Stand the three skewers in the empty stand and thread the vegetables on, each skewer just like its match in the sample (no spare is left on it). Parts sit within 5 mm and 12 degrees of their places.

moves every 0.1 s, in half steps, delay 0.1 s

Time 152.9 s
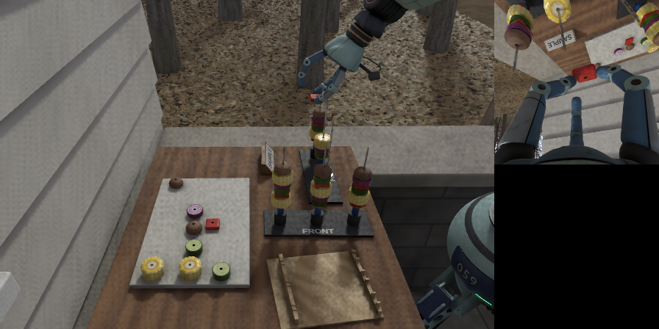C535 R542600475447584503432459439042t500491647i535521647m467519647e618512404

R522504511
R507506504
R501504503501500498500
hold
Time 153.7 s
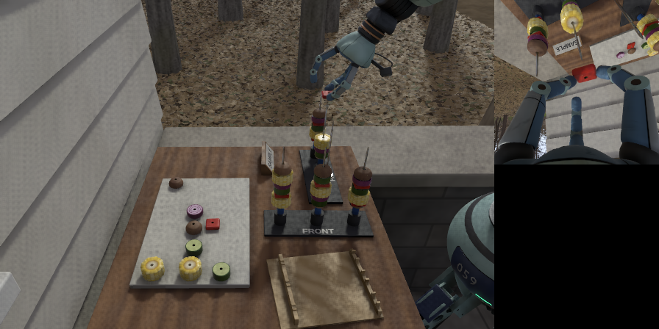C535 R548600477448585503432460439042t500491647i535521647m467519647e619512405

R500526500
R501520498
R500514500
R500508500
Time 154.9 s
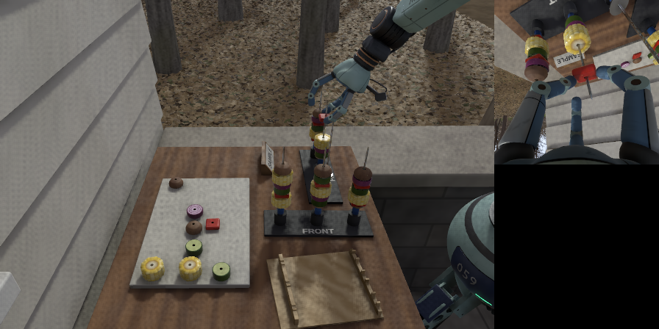C535 R548620478448585503432460439042t500491647i535521647m467519647e612515414

R502548501
R500530500
R500514500
hold
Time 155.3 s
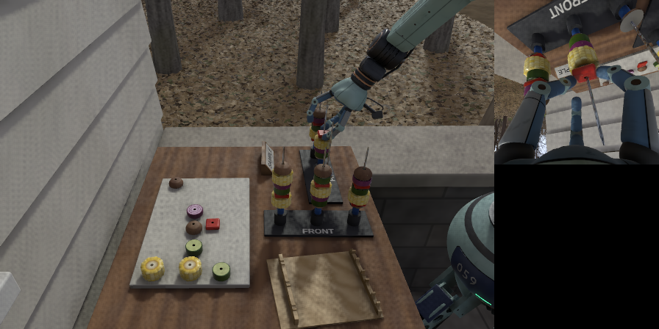C535 R549629478448585503432460439042t500491647i535521647m467519647e610517418

hold
R500500500
Rt500501500i506503501
Rt500502500
Rt500504500i506504501
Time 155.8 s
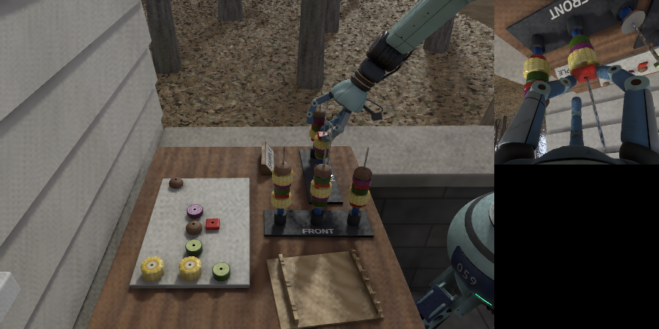C535 R549630478448585503432460439044t500491647i538522647m467519647e610517418

Rt500501500i505503500
Ri504502499
Rt500498500i503502499
Ri504502499
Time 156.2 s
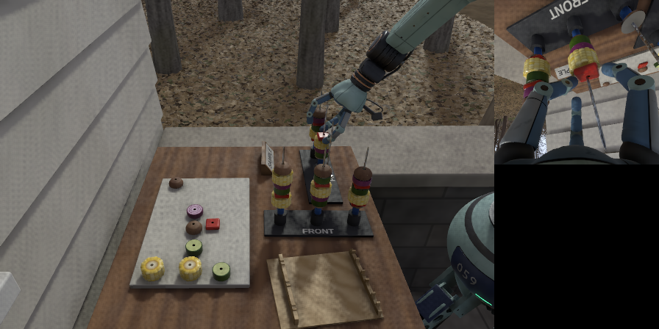C535 R549630478448585503432460439047t500493647i543525647m467519647e610517418

hold
hold
hold
R518498502
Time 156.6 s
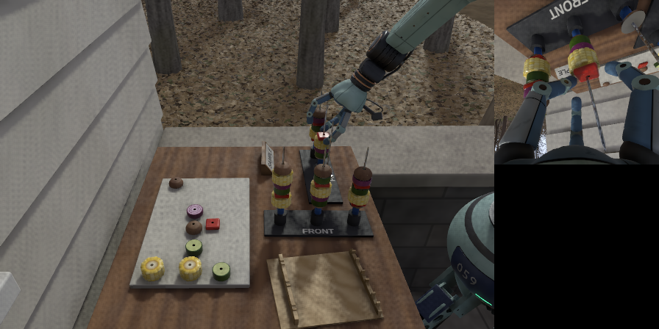C535 R549630478448585503432460439050t500492647i547527647m467519647e610517418

R535494503
R533488502
R518482503
R482472505
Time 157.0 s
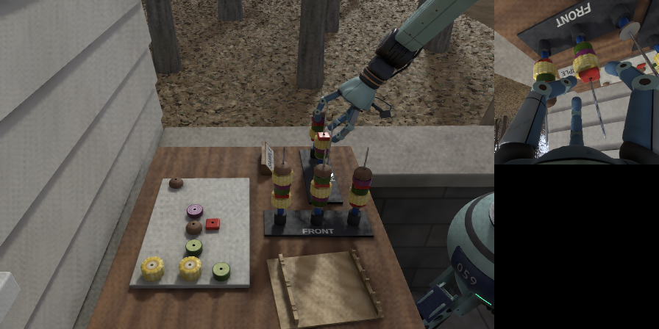C535 R554628478448585503432460439051t500492647i547527647m467519647e612516417

R446462504
R418454499500506500500
R399448493500512500500
R391454478499518502500
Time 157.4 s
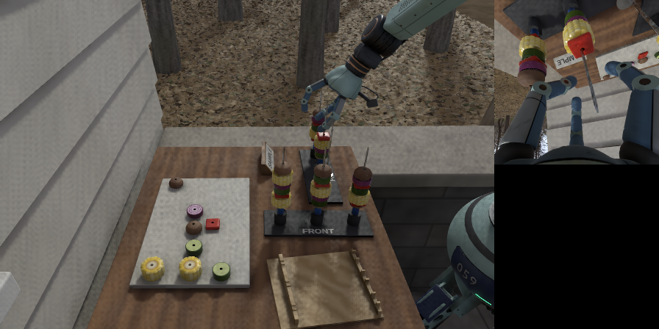C535 R541619479448585505430461441051t500492647i547527647m467519647e611516414

R390464463499524502500
R395474448499530502500
R403482440499530502500
R412488439499530502500
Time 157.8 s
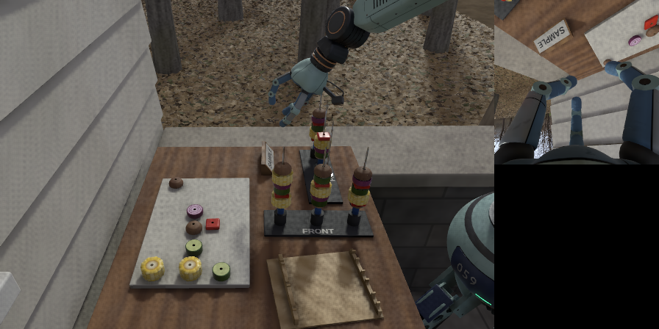C535 R516612468450585516419461457051t500492647i547527647m467519647e605517408

R422492442499528502500
R428496444499526504500
R434498444497528503500
R433502439497528501500
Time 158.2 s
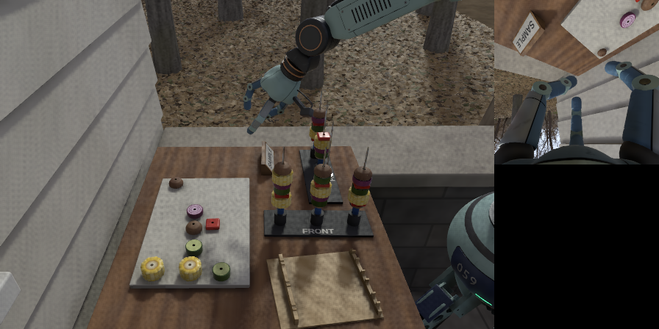C535 R501611458453585524413460472051t500492647i547527647m467519647e601519405

R432506435499530502500
R427514427499532502500
R425522418497534501500
R428534410497536501500
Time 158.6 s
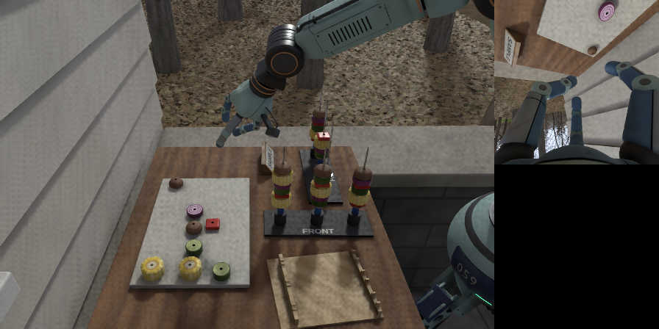C535 R484614440460585534409460495051t500492647i547527647m467519647e588526400

R437546407499536502500
R452562407499532502500
R466574409499530502500
R477584413499528502500
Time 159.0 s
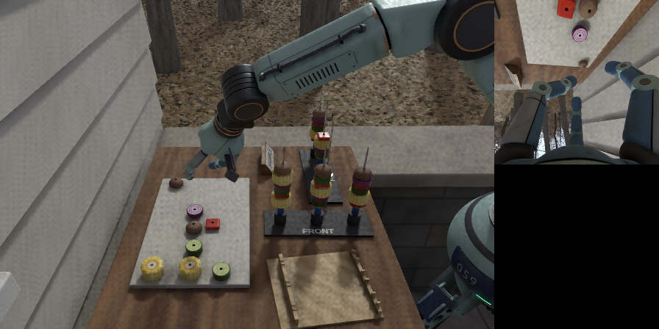C535 R474627420470585543410459518051t500492647i547527647m467519647e573540392

R486586418497524501500
R491584428497514501500
R494576439500506500500
R496560461
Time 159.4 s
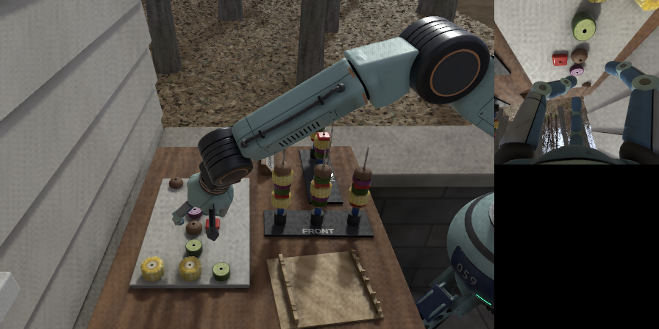C535 R472645404475585547413459529051t500492647i547527647m467519647e565552384

R498542480
R500522494
R501506498
hold
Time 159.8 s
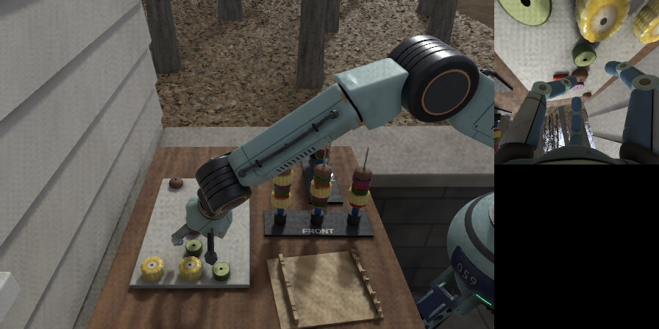C535 R471650402475585547413459529051t500492647i547527647m467519647e563555382

hold
R499512502
R499524502
R500532500
R500534500499500502500
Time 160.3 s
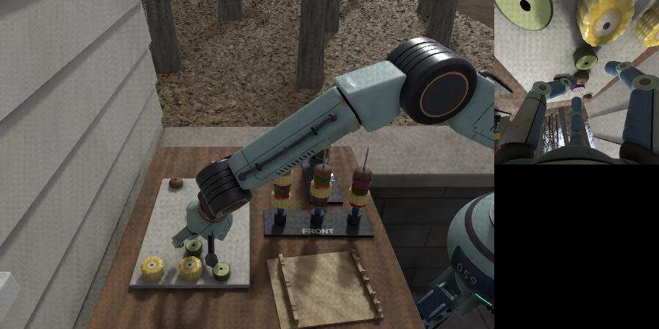C535 R471653402475585546413459529051t500492647i547527647m467519647e562556382

R500528500
R502518501
R500508500
hold
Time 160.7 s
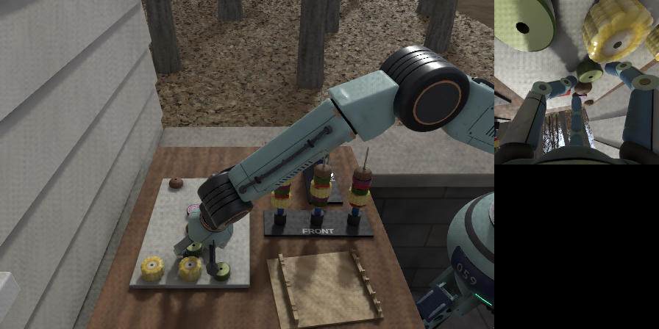C535 R472659402475585546414459529051t500492647i547527647m467519647e561559382

hold
R500500500
Ri494496500
hold
Ri494497500
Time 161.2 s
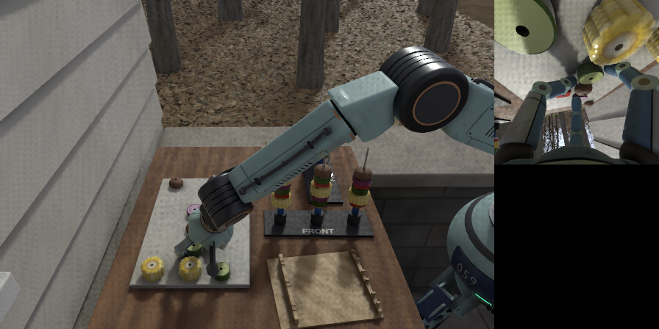C535 R471659402474585546414458529047t500492647i543525647m467519647e561559382

Ri494497500
Ri495497500
Ri495497500
Rt500501500i494496499
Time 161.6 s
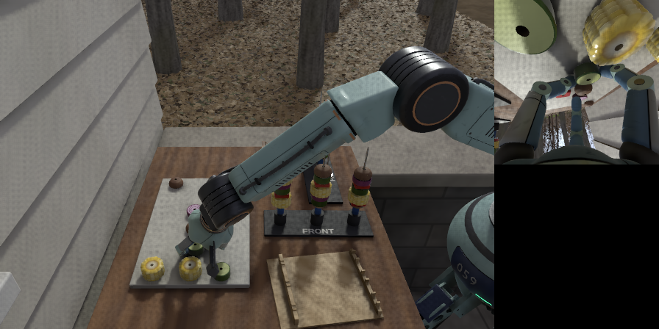C535 R471659402474585546414458529045t500491647i539523647m467519647e561559382

hold
Rt500502499
hold
hold
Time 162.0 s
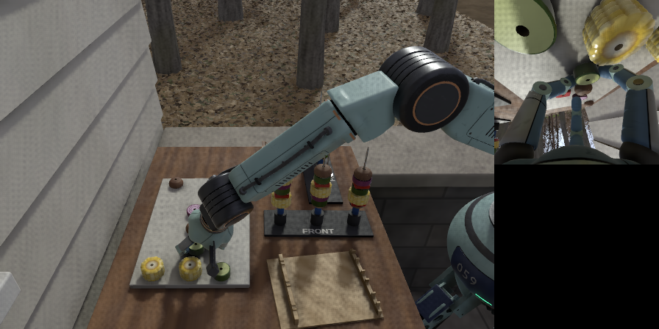C535 R471659402474585546414458529044t500491647i538522647m467519647e561559382

R500476500t500503499
R502450501
R509428511500496500500
R519414525501492498500
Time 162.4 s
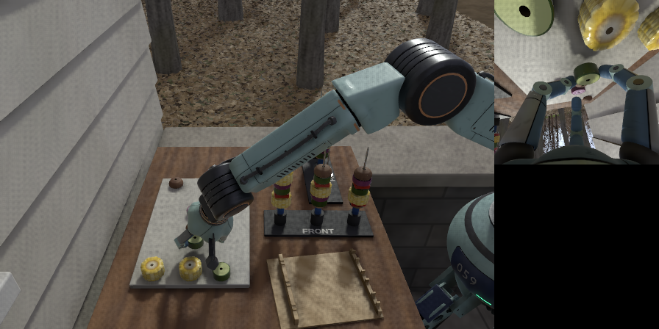C535 R472650403474585546413458527043t500492647i538522647m467519647e564553383

R536408545501490498500
R549410564500488500500
R558418575500486500500
R563424581501486498500
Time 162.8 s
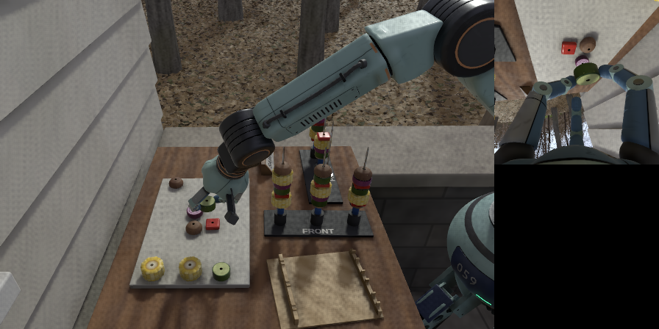C535 R480632413470585544411458520043t500492647i538522647m467519647e573540387

R567432582501486498500
R571438581501484498500
R577442581501484498500
R582448580503484499500
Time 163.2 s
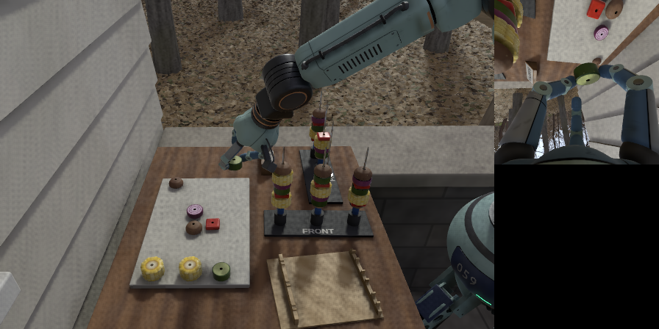C535 R495618431466585540409459510043t500492647i538522647m467519647e590525394

R584454579503482499500
R587458578501482498500
R591460579501484496500
R594464576501484496500
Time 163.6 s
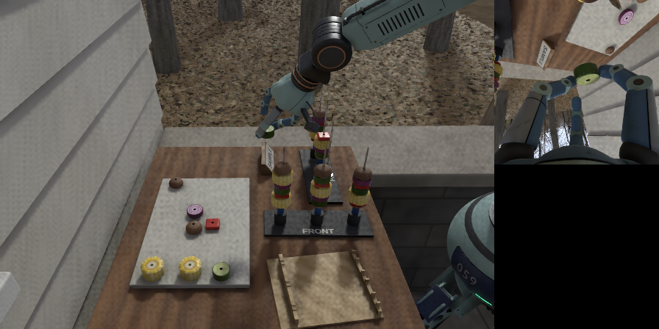C535 R516607450461585535409459496043t500492647i538522647m467519647e612514397

R596468576503484499500
R594470574503486499500
R592472573501486498500
R591476571501488498500
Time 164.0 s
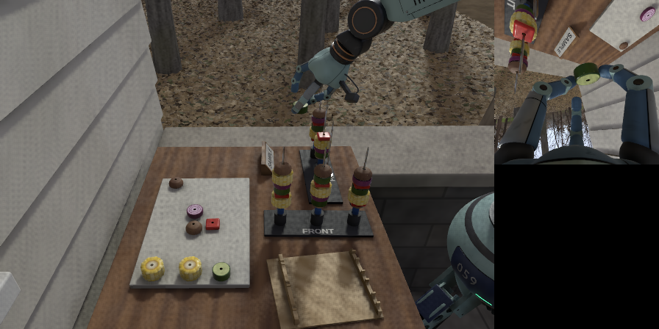C535 R536600466457585531410459486043t500492647i538522647m467519647e623511394

R578484560501490498500
R561492546
R537502530503498497500
R519510514
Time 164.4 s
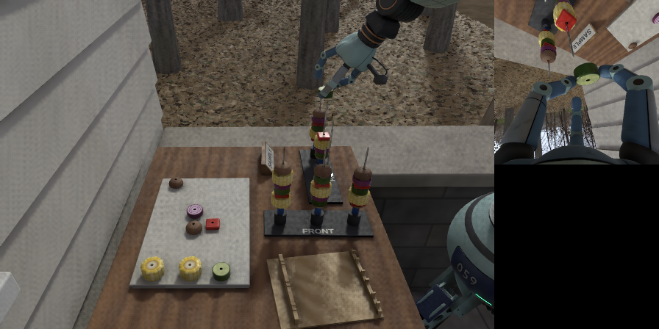C535 R549598476456585529410459482043t500492647i538522647m467519647e625510393

R507510504
hold
hold
hold
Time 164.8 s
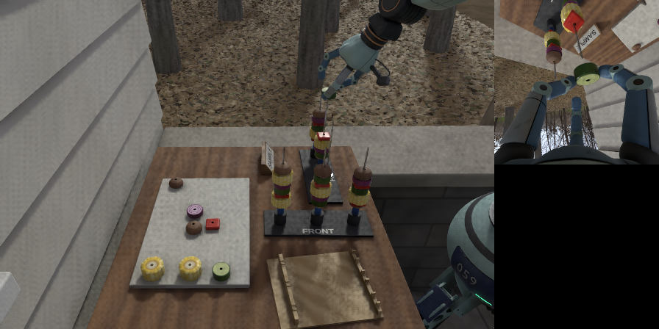C535 R551599477456585529410460481043t500492647i538522647m467519647e625510394

R499516502
R499534502
R499540502
R500540500
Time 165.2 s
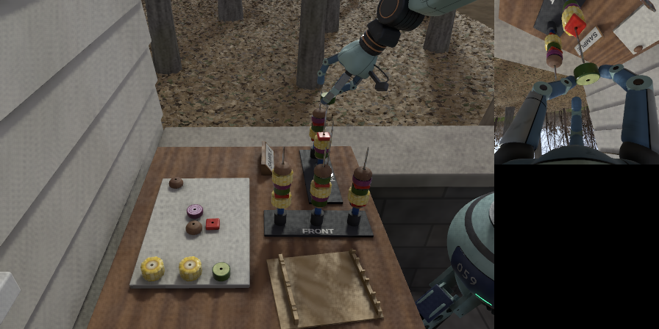C535 R551605478457585530410461481043t500492647i538522647m467519647e623511396

R501552498
R500570500
R499574502
R501570503
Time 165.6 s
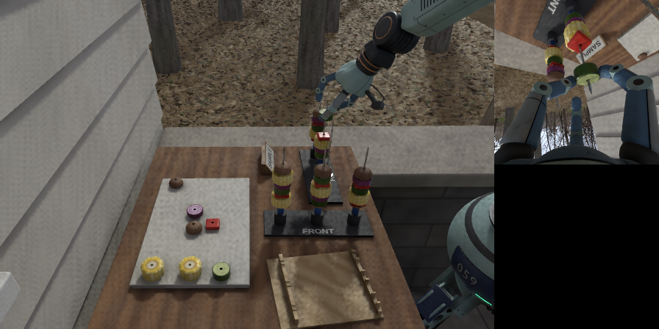C535 R551616478457585530410461481043t500492647i538522647m467519647e619511400

R502552501
R500534500
R501516498
hold
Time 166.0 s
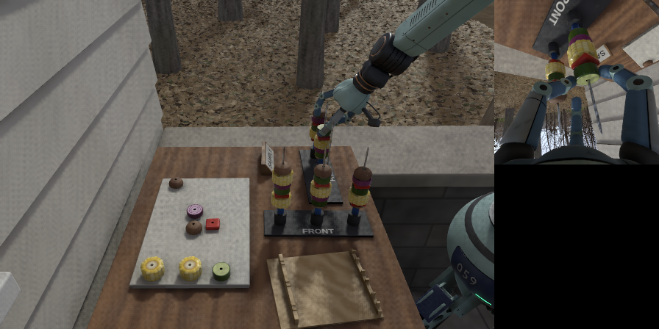C535 R551627478457585530410461481043t500492647i538522647m467519647e614514406

R500500500
hold
hold
Rt500500499i506503501
hold
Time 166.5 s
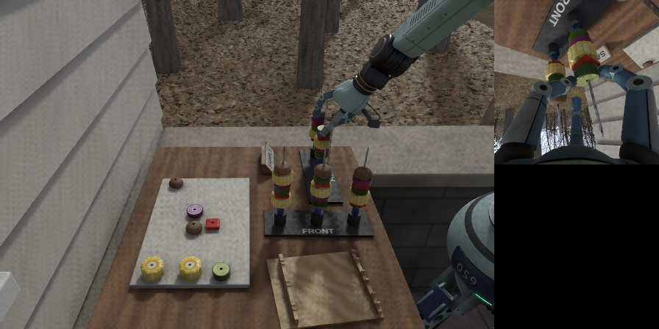C535 R551627478457585530410461481043t500492647i538522647m467519647e614514406

Ri506503501
Ri506503500
Rt500500501
Ri504502499
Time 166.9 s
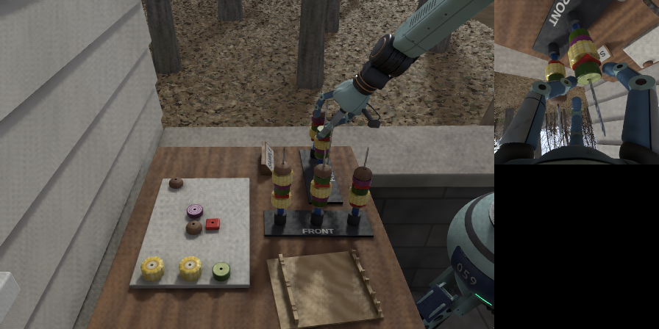C535 R551627478457585530410461481049t500492646i545526648m467519647e614514406

hold
hold
hold
R522496490
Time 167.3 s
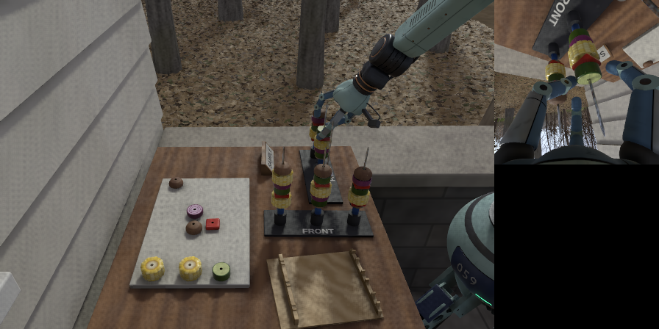C535 R551627478457585530410461481051t500492647i548528647m467519647e614514406

R542492480
R544484474
R533472477497498501500
R509442484
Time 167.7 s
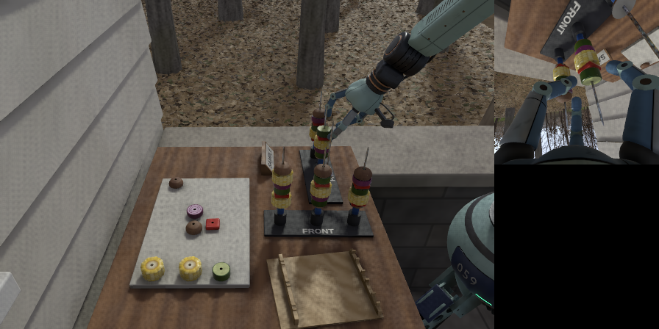C535 R559623473456585529410460481051t500492647i548528647m467519647e620511399

R485416489500496500500
R464406487501496498500
R447410483498496499500
R424422470498496499500
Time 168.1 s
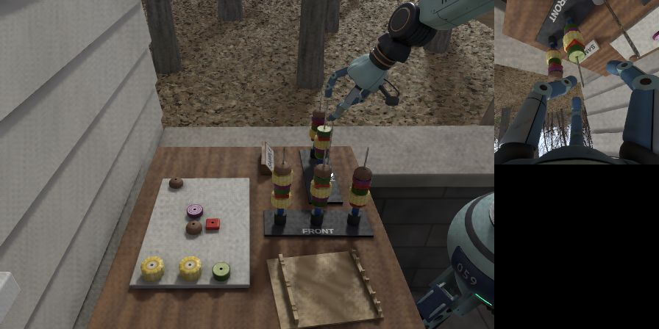C535 R552604470455585527411460479051t500492647i548528647m467519647e627510391

R408440454498494499500
R398456443499494502500
R394468437499494502500
R393482433497494501500
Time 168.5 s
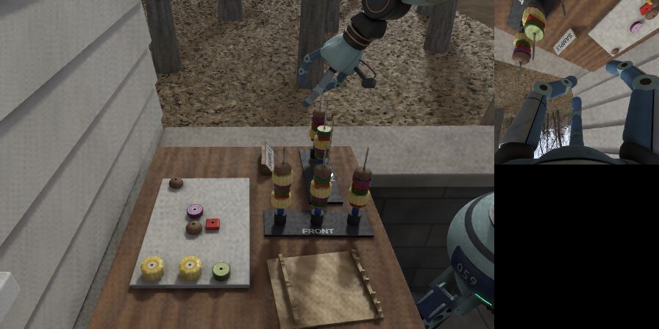C535 R531593458455585525412461475051t500492647i548528647m467519647e625510392

R393496433497494503500
R391512432497494503500
R393528435497492501500
R398548438499492502500
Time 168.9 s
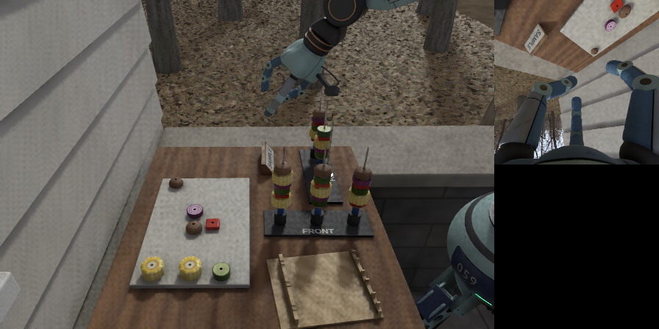C535 R510594445453585523413460472051t500492647i548528647m467519647e617512395

R404564445499494504500
R413580451497494503500
R420594456497494501500
R428602463
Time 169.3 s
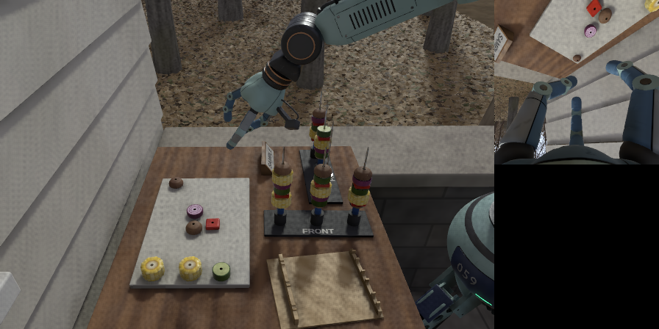C535 R488611432452585520414459468051t500492647i548528647m467519647e595522399

R434606464499498502500
R435608467
R438608470
R443604474
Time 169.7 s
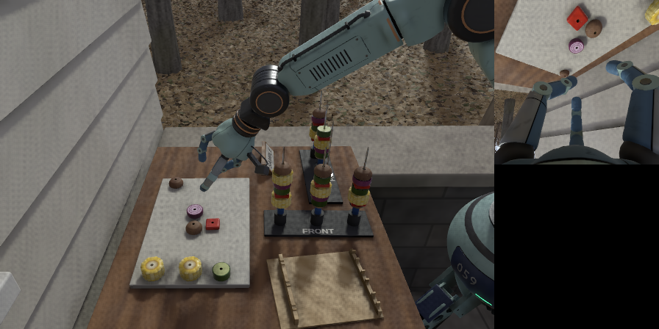C535 R475631426452585519415459467051t500492647i548528647m467519647e582531399

R453592477
R469572486
R485550493
R494526498
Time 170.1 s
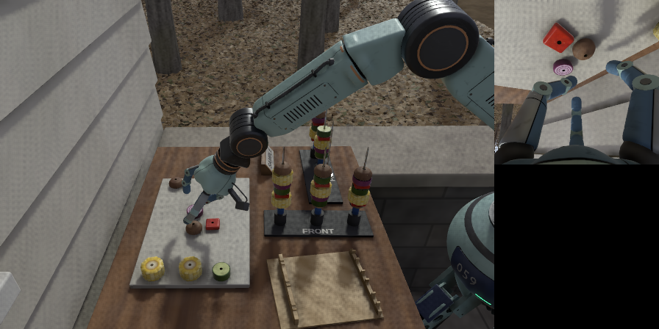C535 R466649421451585519415459467051t500492647i548528647m467519647e569545398

hold
hold
hold
hold
R501514503
